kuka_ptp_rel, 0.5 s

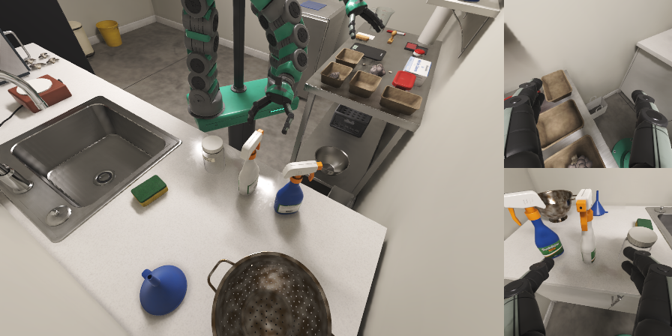R joints -53 2 5 32 108 -28 46, 501 -122 173, 60 -66 -46, -74 -67 0, 102, tips 0 -60 145, 12 59 147, -12 59 147. L joints 102 -7 27 33 8 22 4, 233 475 293, 84 9 -53, 5 -99 -10, 126, tips 0 75 145, 12 -74 147, -12 -74 147. Camera 996 -427 659, -56 29 -78, 41 91 5

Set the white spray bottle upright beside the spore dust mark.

END
